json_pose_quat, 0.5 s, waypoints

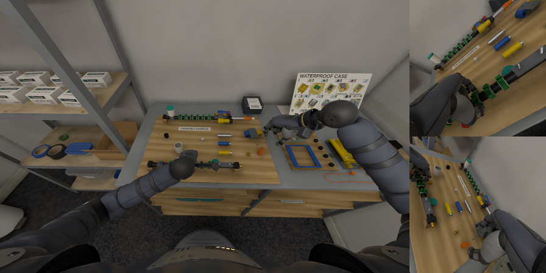R 477 -276 200, 0 0 -100, 82 57 0, 25, tips 15 19 124, 15 75 125, 6 43 74, -10 40 66, -22 39 59. L 432 49 50, 1 0 -100, -100 2 -1, 12, tips 15 -32 122, 14 -74 124, 6 -44 63, -9 -41 57, -22 -41 52. Base. Head 0 50. Camera 128 -1 630, 64 0 -77, 0 -100 0
{"right": {"position": [0.477, -0.276, 0.200], "rotation": [0.000, 0.462, 0.887, 0.001], "gripper": 0.025, "thumb": [0.015, 0.019, 0.124], "index": [0.015, 0.075, 0.125], "middle": [0.006, 0.043, 0.074], "ring": [-0.010, 0.040, 0.066], "little": [-0.022, 0.039, 0.059]}, "left": {"position": [0.432, 0.049, 0.050], "rotation": [0.003, -0.698, 0.716, -0.002], "gripper": 0.012, "thumb": [0.015, -0.032, 0.122], "index": [0.014, -0.074, 0.124], "middle": [0.006, -0.044, 0.063], "ring": [-0.009, -0.041, 0.057], "little": [-0.022, -0.041, 0.052]}, "base": [0.000, 0.000, 0.000], "head": [-0.003, 0.873]}

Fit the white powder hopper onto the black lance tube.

{"right": {"index": [0.014, 0.074, 0.125], "middle": [0.007, 0.043, 0.074], "little": [-0.021, 0.039, 0.059]}, "left": {"position": [0.432, 0.049, 0.098], "rotation": [0.002, -0.699, 0.716, -0.001], "gripper": 0.026, "thumb": [0.016, -0.020, 0.124], "index": [0.015, -0.075, 0.126], "middle": [0.006, -0.043, 0.073], "ring": [-0.010, -0.040, 0.066], "little": [-0.021, -0.039, 0.058]}, "head": [0.000, 0.873]}
